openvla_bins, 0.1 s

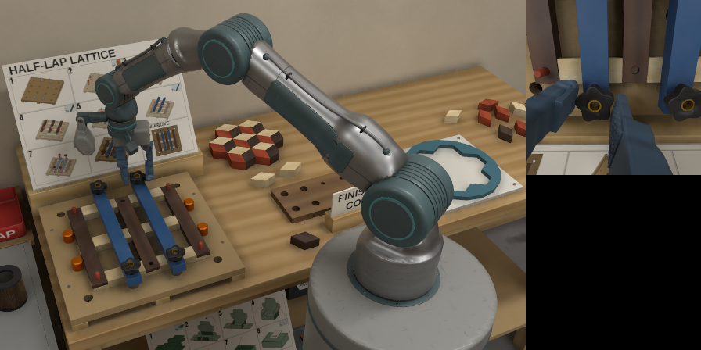R -325 4 1605, -3 80 60, -99 6 -12, 40. Base. Camera 1077, 2 -80 -60

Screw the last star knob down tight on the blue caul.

127 128 128 129 129 129 156 128 128 128
